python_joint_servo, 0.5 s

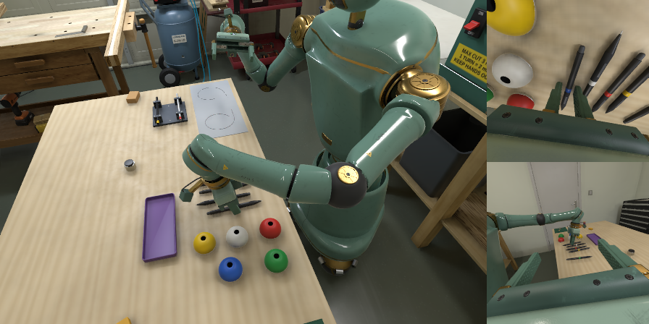R joints 28 30 32 136 -99 100 -61, 417 -227 226, 36 93 -7, 93 -35 13, 110. L joints 96 25 -75 71 138 -138 -90, 589 179 16, -25 3 -97, -14 -99 0, 23. Torso joints 169. Camera 722 622 635, -25 -66 -70, -92 39 -4
right.servo_j([0.481, 0.515, 0.563, 2.372, -1.732, 1.741, -1.069])
right.gripper.move(0.110)
left.servo_j([1.670, 0.445, -1.312, 1.246, 2.416, -2.403, -1.574])
left.gripper.move(0.023)
torso.move(0.169)

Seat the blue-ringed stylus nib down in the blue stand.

left.servo_j([1.711, 0.450, -1.332, 1.255, 2.469, -2.421, -1.548])
left.gripper.move(0.000)
